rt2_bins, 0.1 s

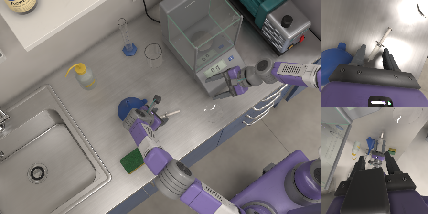R 504 -40 177, 42 66 -62, -88 15 -44, 60. L 575 164 26, 6 -47 -88, -99 -13 0, 50. Camera 149 361 1647, 27 -13 -95, -58 -81 -5

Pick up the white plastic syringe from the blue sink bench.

0 128 128 128 128 128 128 92 128 128 126 129 128 129 120
